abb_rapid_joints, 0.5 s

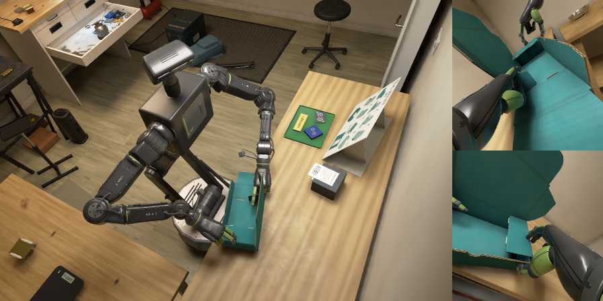R joints -50 79 26 132 21 -39 67, 401 -345 934, 28 7 -96, 96 -1 28, 63, tips 16 15 125, 23 93 124, 4 93 125, -10 41 66, -21 39 59. L joints 51 28 -81 99 56 -26 0, 426 -80 855, 12 -36 -92, -33 86 -38, 0, tips 21 -88 78, 33 -143 97, 6 -40 64, -10 -38 58, -22 -38 54. Torso joints 453. Base. Camera 751 -705 2138, -36 49 -79, 87 47 -11
T_ROB_R: MoveAbsJ [-50.0,79.3,25.6,132.5,20.7,-39.0,66.9], vmax, fine, tool0;
T_ROB_R: g_MoveTo 62.7;
T_ROB_R: Set_thumb [15.9,15.4,125.0];
T_ROB_R: Set_index [23.5,93.3,123.9];
T_ROB_R: Set_middle [4.4,92.9,124.8];
T_ROB_R: Set_ring [-9.6,40.5,65.6];
T_ROB_R: Set_little [-21.5,39.2,59.5];
T_ROB_L: MoveAbsJ [51.0,28.5,-81.1,99.0,56.2,-25.6,-0.1], vmax, fine, tool0;
T_ROB_L: g_MoveTo 0.0;
T_ROB_L: Set_thumb [20.9,-87.9,78.0];
T_ROB_L: Set_index [32.7,-142.7,96.5];
T_ROB_L: Set_middle [5.6,-40.1,64.1];
T_ROB_L: Set_ring [-10.4,-37.7,58.4];
T_ROB_L: Set_little [-22.1,-37.8,54.4];
Set_torso [453.0];
Set_base [0.0,0.0,0.0];

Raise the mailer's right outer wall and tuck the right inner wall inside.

T_ROB_R: MoveAbsJ [-49.6,79.8,25.1,132.2,20.8,-38.9,67.3], vmax, fine, tool0;
T_ROB_R: g_MoveTo 54.5;
T_ROB_R: Set_thumb [15.8,20.6,123.7];
T_ROB_R: Set_index [23.6,91.8,124.5];
T_ROB_R: Set_middle [6.5,89.1,125.8];
T_ROB_R: Set_little [-21.7,39.8,58.9];
T_ROB_L: MoveAbsJ [51.0,28.3,-81.0,99.1,55.8,-25.9,0.0], vmax, fine, tool0;
T_ROB_L: Set_thumb [21.3,-88.0,77.8];
T_ROB_L: Set_index [22.6,-146.0,93.6];
T_ROB_L: Set_middle [5.5,-40.0,64.0];
T_ROB_L: Set_ring [-10.4,-37.8,58.2];
T_ROB_L: Set_little [-21.9,-37.8,54.4];
